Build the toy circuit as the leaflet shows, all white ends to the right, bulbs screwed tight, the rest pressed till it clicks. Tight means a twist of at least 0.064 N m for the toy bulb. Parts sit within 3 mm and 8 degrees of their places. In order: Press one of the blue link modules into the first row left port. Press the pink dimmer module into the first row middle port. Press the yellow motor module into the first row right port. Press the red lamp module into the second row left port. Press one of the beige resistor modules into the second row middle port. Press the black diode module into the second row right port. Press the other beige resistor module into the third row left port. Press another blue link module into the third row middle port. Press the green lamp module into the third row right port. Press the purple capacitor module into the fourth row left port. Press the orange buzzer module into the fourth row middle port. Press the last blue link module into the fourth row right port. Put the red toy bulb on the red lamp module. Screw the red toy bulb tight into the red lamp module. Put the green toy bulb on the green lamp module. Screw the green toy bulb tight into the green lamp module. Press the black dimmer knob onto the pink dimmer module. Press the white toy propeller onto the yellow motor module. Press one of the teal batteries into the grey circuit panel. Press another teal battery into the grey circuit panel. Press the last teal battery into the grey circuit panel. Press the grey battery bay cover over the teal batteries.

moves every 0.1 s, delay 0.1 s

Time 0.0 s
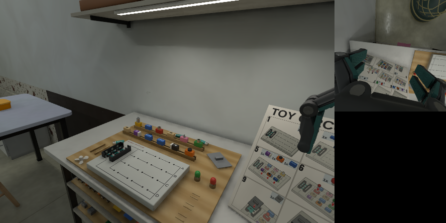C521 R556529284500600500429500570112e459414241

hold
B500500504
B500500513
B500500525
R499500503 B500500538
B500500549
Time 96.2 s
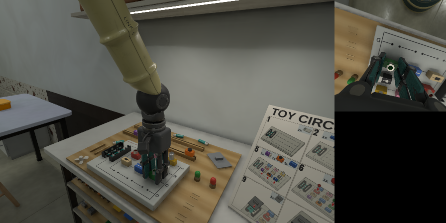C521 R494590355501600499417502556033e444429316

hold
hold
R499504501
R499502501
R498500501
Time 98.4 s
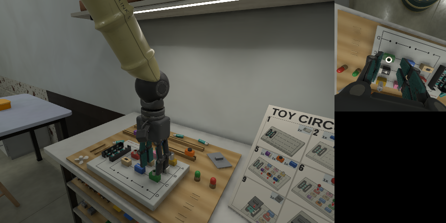C521 R493580358501600500418501557046e439424312

R486489547e475510521
R485496550
R484501550
R485503549
R485506549
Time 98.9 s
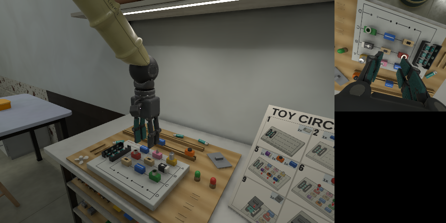C521 R484574382501600499418501557046e427429322

R484508550
R484510550
R485510549
R486512548
R486513546e492533523
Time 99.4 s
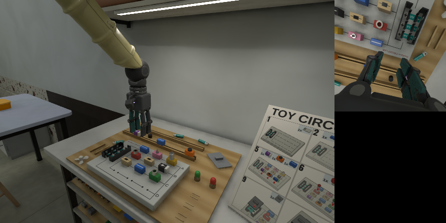C521 R475579409501600499418502557046e420444335

R489513539
R492510529
R495507518
R496505510
R497503505
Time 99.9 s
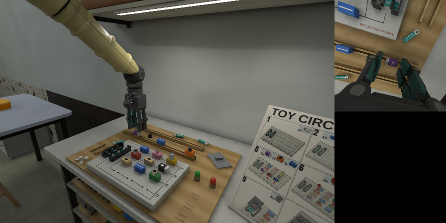C521 R468585428501600499418502557046e417458344

R499501502
hold
R501500499
hold
hold
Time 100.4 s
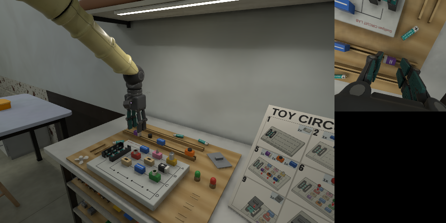C521 R468586429501600499418501557046e417459345

hold
R501504499
R502508498
R501511499
R500511500500499500500
R500508500
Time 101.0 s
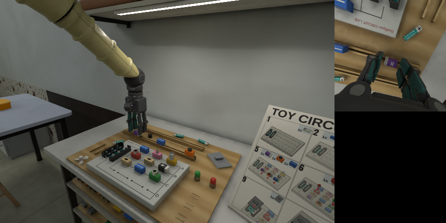C521 R468589429501600499418501557046e418460345

R500504499
R500502499
hold
R500500500500500500478
hold
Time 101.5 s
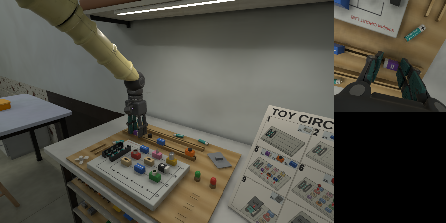C521 R469592429501600499417501556046e418462346

hold
hold
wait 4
R500499500
R500497500
R499494500
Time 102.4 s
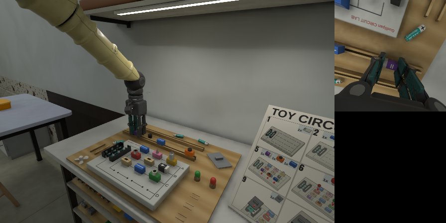C521 R469592429501600499417501556033e419462346

R499490500
R499486498
R498484490
R497484480
R495484466
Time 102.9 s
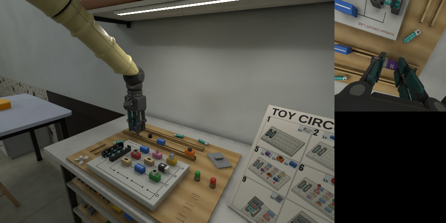C521 R468586426501600499417501556033e418457344

R493484456e490466481
R492486451
R491489450
R492491450
R493493450
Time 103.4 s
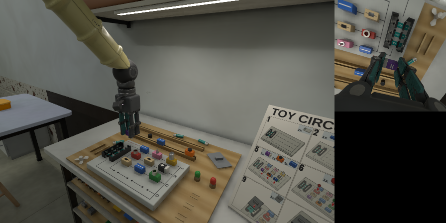C521 R465579401501600500417501556033e414439332

R492495450
R491498450
R492503449499501500500e500481481
R493508452e503486485
R494513462e507493492
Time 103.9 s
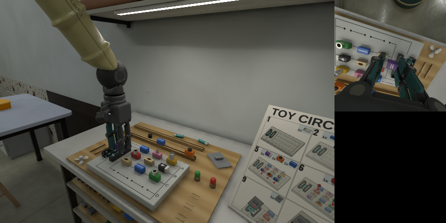C521 R462578373501600500418501557033e415424319

R496516475e509500498
R498515487499500501500e508504503
R498511495e505505504
R499505499e502503503
Re500501501
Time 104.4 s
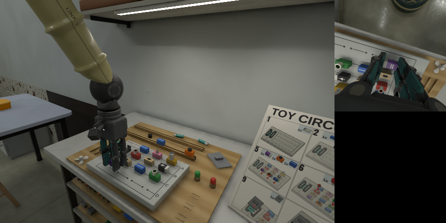C521 R461585364500600499418501557033e419424318

R500500500
R500500500
hold
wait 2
R500501500
R500503500
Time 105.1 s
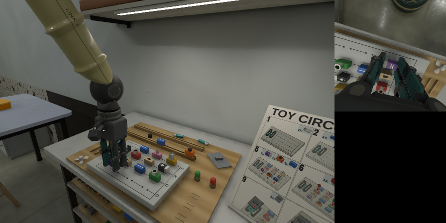C521 R461585364500600499418501557033e419424318

R500504500
R500504500
R500506499
R500508499
R499511500
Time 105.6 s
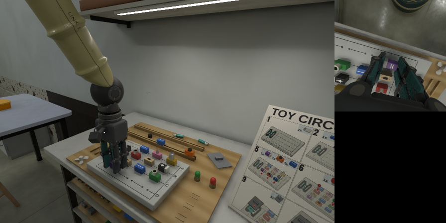C521 R462587363500600499418501557033e420425320

R499510500
R499509500
R499508501
hold
hold
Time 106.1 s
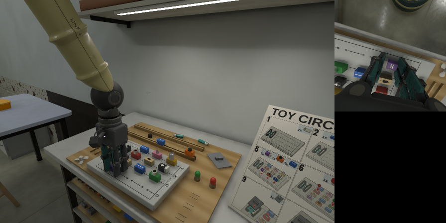C521 R462590363501600499418501557033e421427321

R499504501
R499502501
R499500501
R499499501
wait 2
R499499501500499500514
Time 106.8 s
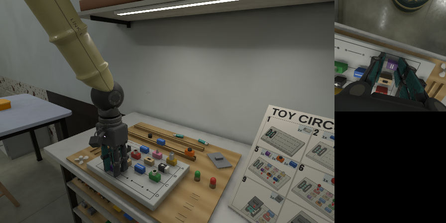C521 R462590363500600499418501557033e421427321

R499500500500500500513
hold
hold
hold
hold
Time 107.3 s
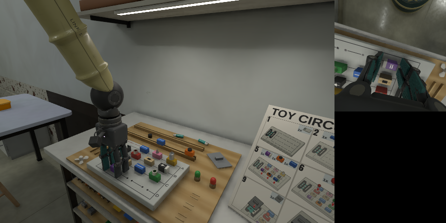C521 R461590363500600499418501557046e421427321

R500497500
R500494500
R500490500
R500485500
R504478501
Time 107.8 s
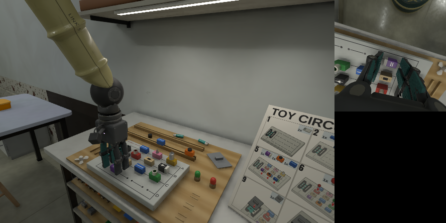C521 R462587364500600499418501557046e420425320

R510472504
R525472510
R539476515
R547485518
R551493520
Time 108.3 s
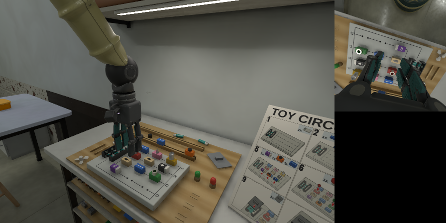C521 R474573369500600499418501557046e421421315

R551499520
R551503518
R551506518e531524512
R550509519e530527513
R549513519e532530513
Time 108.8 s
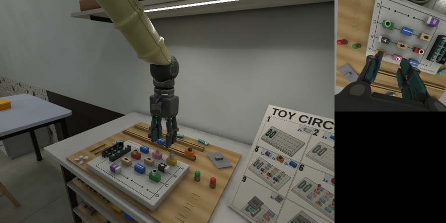C521 R502574381500600498418501557046e438431320

R547515518e532532511
R539516515e527529509
R528516511e520524508
R515512507
R506508503
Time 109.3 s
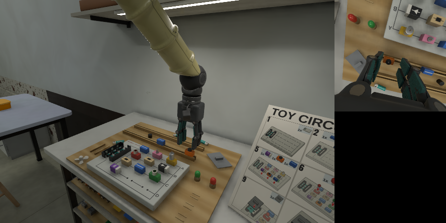C521 R523582389500600498418501557046e453447327

R501504501
R499502500
hold
hold
hold
R500505500500499500500
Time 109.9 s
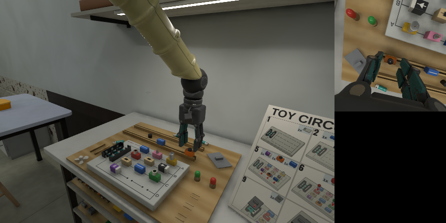C521 R524584390500600499418501557046e455450328

R499512500
R499515500500499500500
R499514500
R500510499
R500506499
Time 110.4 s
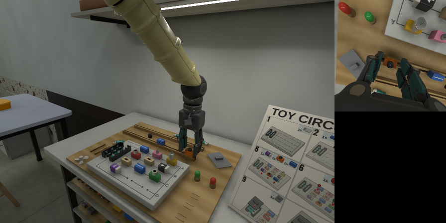C521 R524590390500600498417501556046e456453329

hold
hold
R499499500500500500478
hold
hold
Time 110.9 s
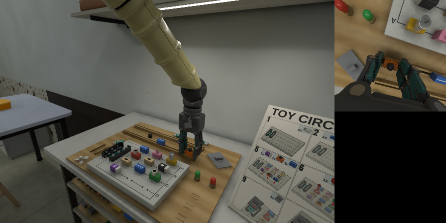C521 R524592390500600499417501556045e457454330

hold
hold
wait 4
R499497500
R499494500
R500490500
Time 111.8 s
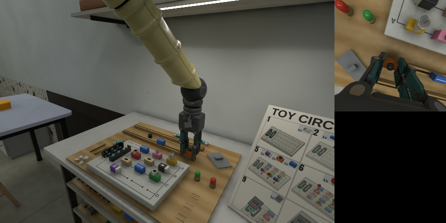C521 R524591390500600499417501556033e457454330

R500485499
R498478499
R494472496
R484466490
R473463483
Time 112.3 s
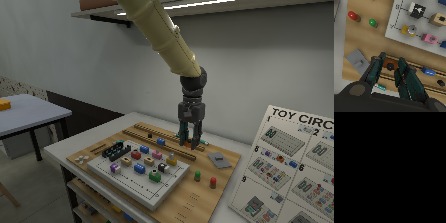C521 R523580389500600499417501556033e454448327

R463472476e469464485
R457484472
R456496472499501500500
R456503471
R455509470
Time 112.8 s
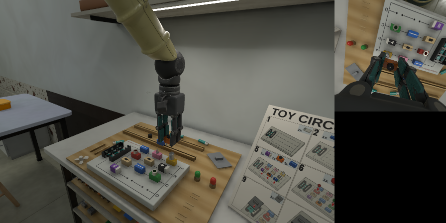C521 R502571374501600499417501556033e439429317

R455512471
R456517473
R459520474
R467520479
R477518485
